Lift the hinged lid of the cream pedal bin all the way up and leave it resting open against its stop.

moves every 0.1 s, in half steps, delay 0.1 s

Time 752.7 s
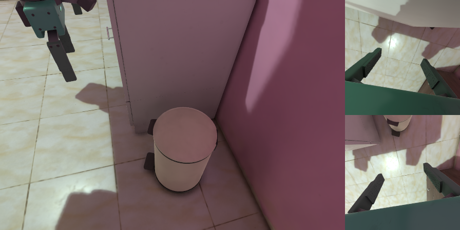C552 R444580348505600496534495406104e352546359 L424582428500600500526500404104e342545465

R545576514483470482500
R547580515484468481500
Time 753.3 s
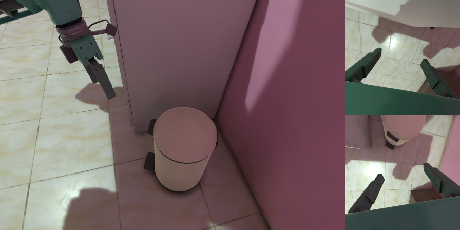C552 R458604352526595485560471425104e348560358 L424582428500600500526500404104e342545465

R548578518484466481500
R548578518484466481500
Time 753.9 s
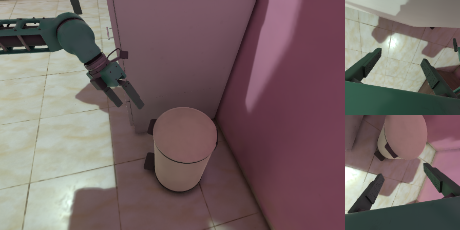C552 R473628358551584482572447456104e347566357 L424582428500600500526500404104e342545465

R544574520485468482500
R541568521485472482500
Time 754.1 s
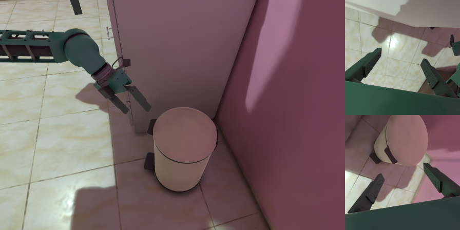C552 R478636360558580483573440468104e348567357 L424582428500600500526500404104e341545465

R534558517488476485500
R527550514491480488500
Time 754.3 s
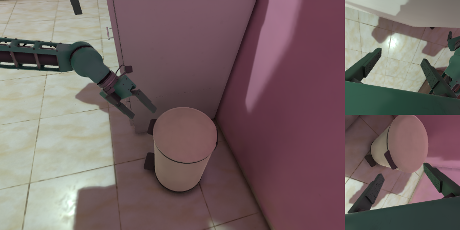C552 R482643362564575485572434479104e350569357 L424582428500600500526500404104e341545465

R520534510494486491500
R511524505496490495500
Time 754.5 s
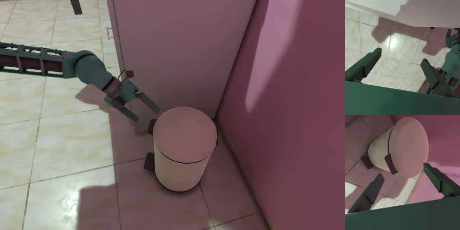C552 R484647363568572488571431485104e353570357 L424582428500600500526500404104e341545465

R508510503498494496500
R502506501
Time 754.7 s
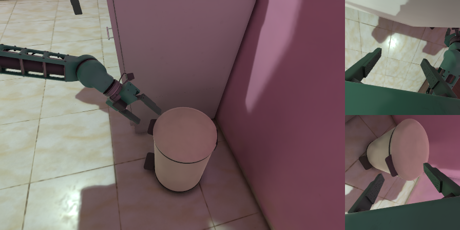C552 R485649363569571489570430489104e354570358 L424582428500600500526500404104e341545465

hold
hold
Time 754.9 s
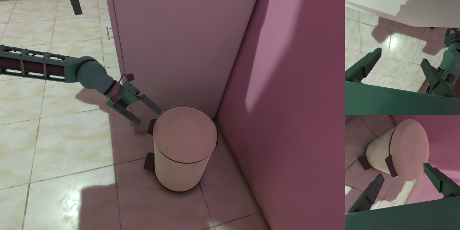C552 R486649364570571489570429489104e354570358 L424582428500600500526500404104e342545465

hold
R513512498
R525526497
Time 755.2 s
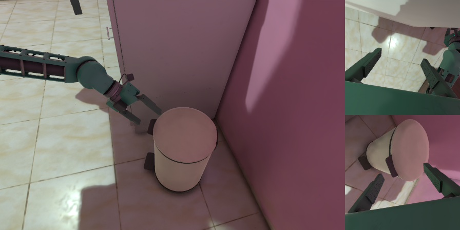C552 R486649364570571489570429489104e354570358 L424582428500600500526500404104e342545465

R541540495
R548546494
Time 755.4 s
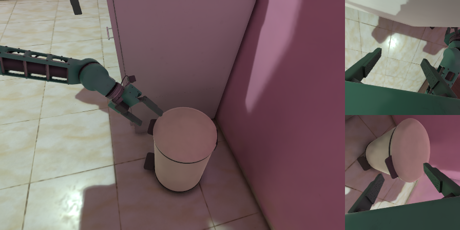C552 R488652363570571489570429489104e357571358 L424582428500600500526500404104e341545465

R543542496
R528528496
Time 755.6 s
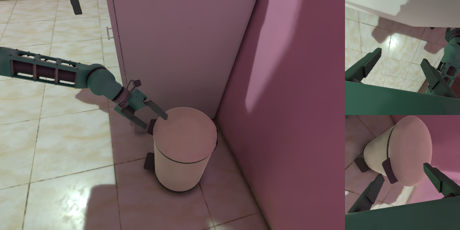C552 R493657363570570489570429489104e364571359 L424582428500600500526500404104e341546465

R511506497502502501500
R501486498
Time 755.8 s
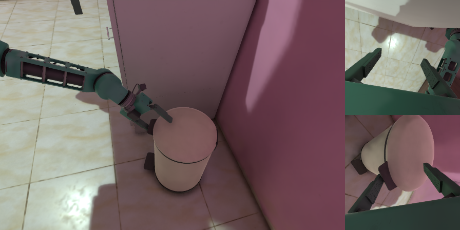C552 R496660363570570489569429489104e369571359 L424582428500600500526500404104e341546465

R498458499499500497500
R500436500498500492500
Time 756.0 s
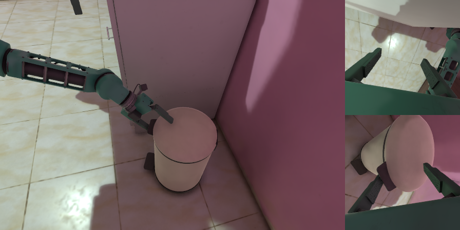C552 R497659362570571489570429488104e369571359 L424582428500600500526500404104e341545465

R507410500497500489500
R515392498498500487500
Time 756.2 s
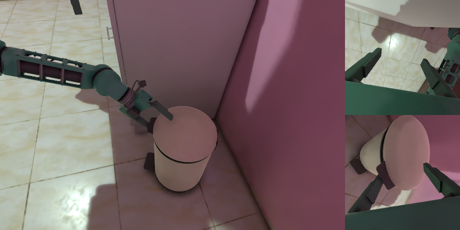C552 R496655362571570488569428489104e365571359 L424582428500600500526500404104e342545465

R528382496498500487500
R536382494498500485500
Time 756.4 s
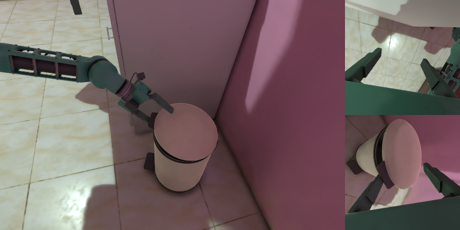C552 R497643362574566488565425489104e362570359 L424582428500600500526500404104e342545465

R547386492498500485500
R556390490498500485500
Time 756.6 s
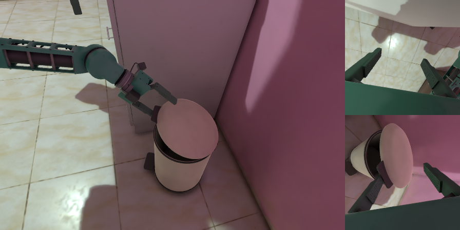C552 R500631362577563487562422490104e360569358 L424582428500600500526500404104e342545465

R567394487498500485500
R574402487496500483500
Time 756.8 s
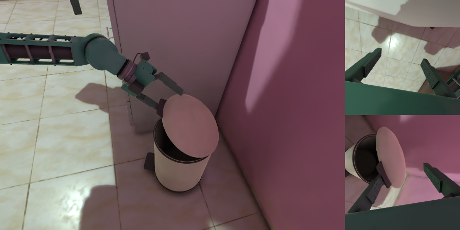C552 R504622361579560487559420490104e362568359 L424582428500600500526500404104e342545465

R584408486497500482500
R589418485497500482500
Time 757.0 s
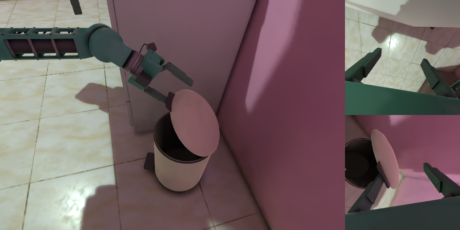C552 R512610360583554487553416491104e366568359 L424582428500600500526500404104e341545465

R595428483498500485500
R599438484498500485500
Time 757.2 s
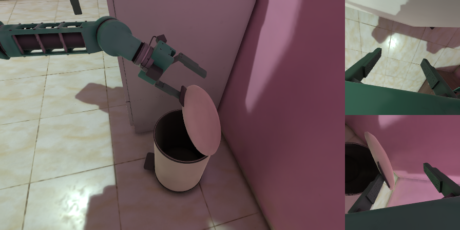C552 R519603358585550486549413492104e373567359 L424582428500600500526500404104e341546465

R602448483498500485500
R602458483498500485500
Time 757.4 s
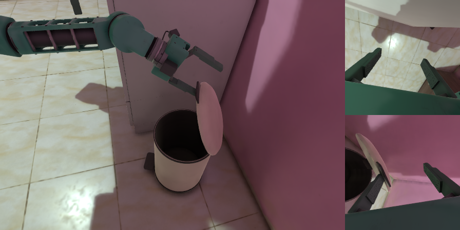C552 R529596357588546486545411493104e381565360 L424582428500600500526500404104e341546465

R595472483497500486500
R581482487497500489500
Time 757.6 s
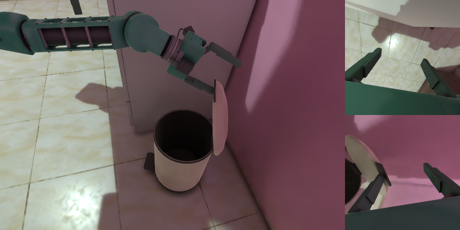C552 R540591355590540486540409493104e390562360 L424582428500600500526500404104e341546465

R566494489
R550498491
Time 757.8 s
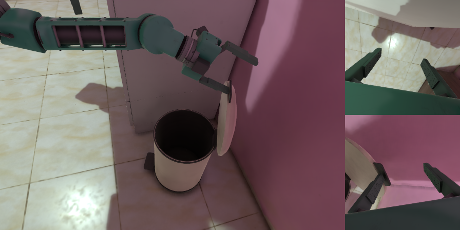C552 R551588353592535485535406495104e398559360 L424582428500600500526500404104e341546465

R532502494
R518502497
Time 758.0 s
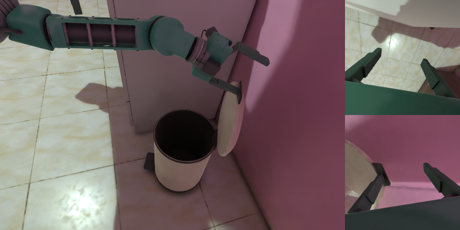C552 R557587352593534485534406495104e404556359 L424582428500600500526500404104e341546465

R510504499
R508504498
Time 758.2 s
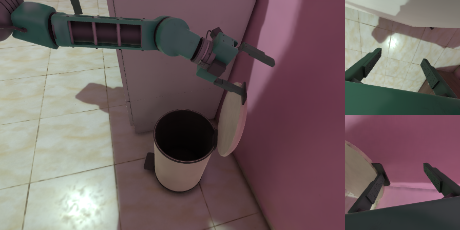C552 R559587352593534485534406495104e407554359 L424582428500600500526500404104e341546465

R506502499
hold
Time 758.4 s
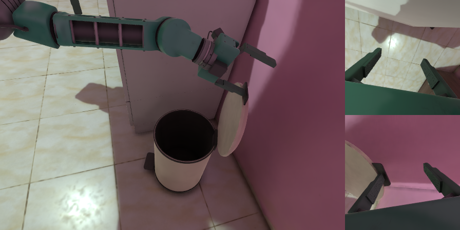C552 R560588352593534485534406494104e408553359 L424582428500600500526500404104e341545465

hold
hold
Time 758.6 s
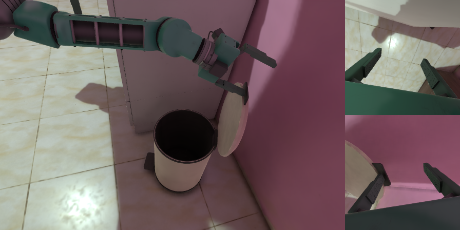C552 R560588352593535485534406494104e408553359 L424582428500600500526500404104e341545465

R489494503
R471486505
R443474509
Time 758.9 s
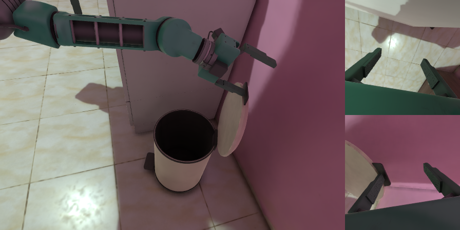C552 R560588352593535485534406494104e407554359 L424582428500600500526500404104e342545465

R417464512e416544502
R403458516e405544502
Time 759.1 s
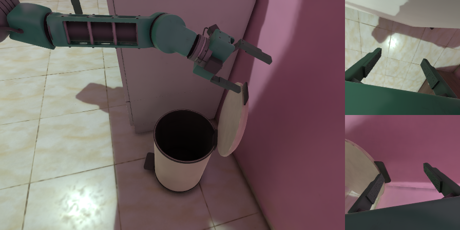C552 R555585353593535485534406494104e401557359 L424582428500600500526500404104e342545465

R402456517e405536502
R423460514
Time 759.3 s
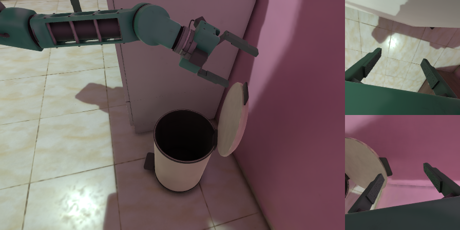C552 R547582354593535485534406494104e392562360 L424582428500600500526500404104e342546465

R447472510
R474486505
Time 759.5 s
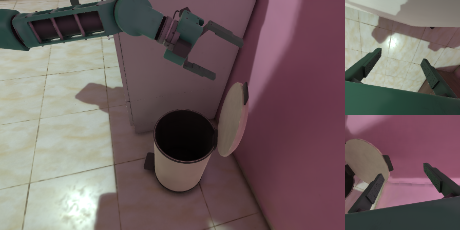C552 R536577356593535485534406495104e383564360 L424582428500600500526500404104e342545465

R492494502
hold
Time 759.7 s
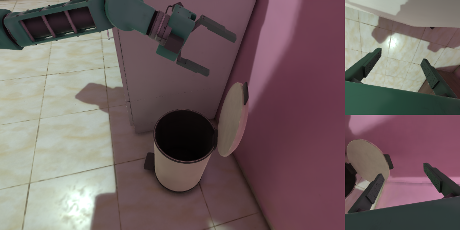C552 R533575356593535485534406495104e380565360 L424582428500600500526500404104e342545465

hold
hold
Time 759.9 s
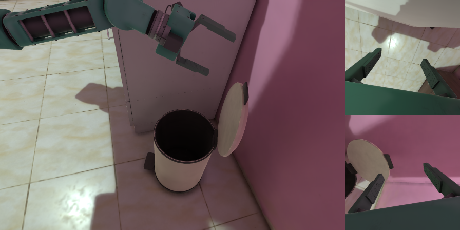C552 R532575356593535485534406495104e380565360 L424582428500600500526500404104e342546465

hold
hold
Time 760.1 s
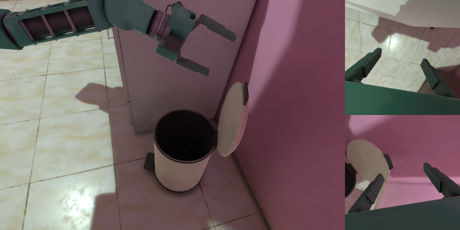C552 R532575356593535485534406495104e380565360 L424582428500600500526500404104e342546465

hold
hold
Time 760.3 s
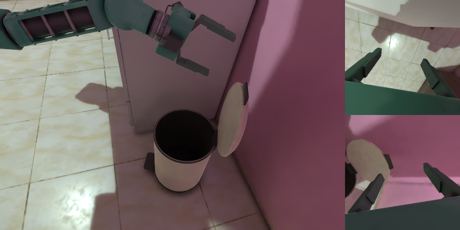C552 R532575356593535485534406495104e380565360 L424582428500600500526500404104e342546465

hold
hold
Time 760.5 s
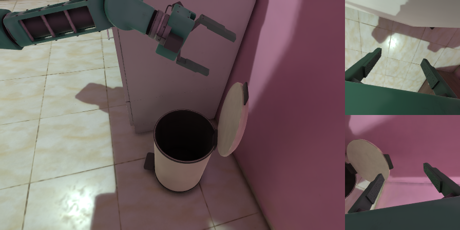C552 R532575356593535485534406495104e380565360 L424582428500600500526500404104e342546465

hold
hold
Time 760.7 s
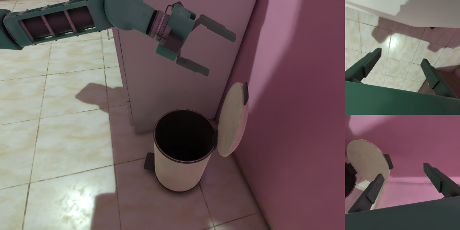C552 R532575356593535485534406495104e380565360 L424582428500600500526500404104e342546465

done
